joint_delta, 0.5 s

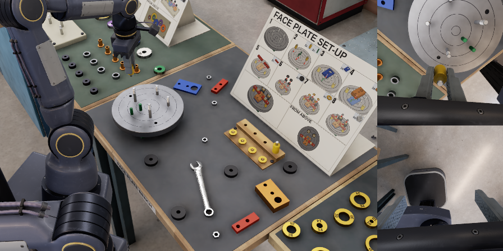R joints -5 8 16 86 -21 94 21, 397 -199 310, 0 0 -100, 0 -100 0, 110. L joints 28 -20 -45 106 -20 69 -63, 64 531 179, 0 -1 -100, 11 -99 1, 19. Torso joints 507. Base. Camera 650 -456 1046, -26 66 -70, 93 36 -1

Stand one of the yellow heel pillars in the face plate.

L473554388563529369441481 B500500500
